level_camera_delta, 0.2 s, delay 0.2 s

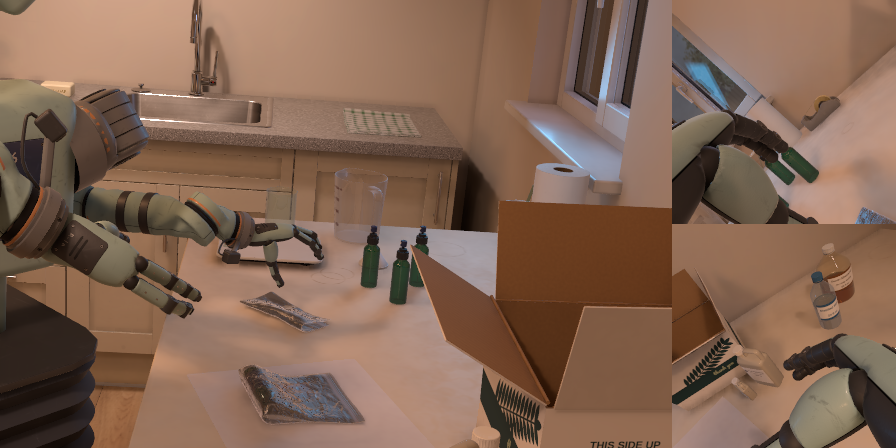R -146 343 909, 40 44 80, 76 34 -56, 81, tips 13 -10 103, 18 89 104, 3 90 105. L -17 604 1665, 50 84 23, -76 55 -35, 70, tips 13 2 105, 18 -80 105, 3 -81 105. Camera 717, 2 30 95, 100 -8 0

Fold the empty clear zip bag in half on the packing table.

R500500500 L538474449501505498501t500500500i500500500m500500500
